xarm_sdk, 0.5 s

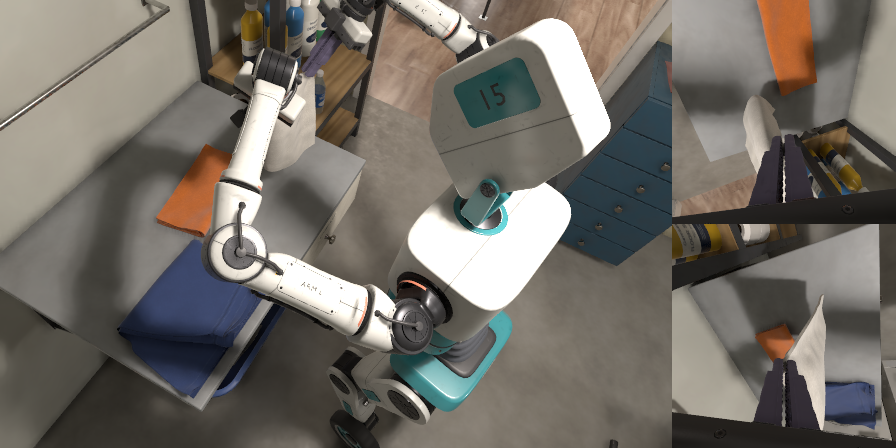R 595 -100 496, 27 41 -87, -96 20 -21, 5. L 554 83 493, 42 -29 -86, 89 32 33, 4. Base. Camera 8 582 1201, 29 -47 -83, -74 -67 12
right.set_servo_cartesian([594.9, -100.0, 496.3, -166.7, 26.7, -95.9])
right.set_gripper_position(31)
left.set_servo_cartesian([554.2, 83.2, 492.5, 158.9, 22.9, 101.0])
left.set_gripper_position(27)
base.move(0.0, 0.0, 0.0)

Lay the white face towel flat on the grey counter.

right.set_servo_cartesian([625.7, -95.8, 473.8, -163.0, 23.2, -80.2])
right.set_gripper_position(44)
left.set_servo_cartesian([580.3, 87.4, 467.9, 165.7, 26.7, 112.2])
left.set_gripper_position(0)
base.move(0.1, 0.0, 0.0)
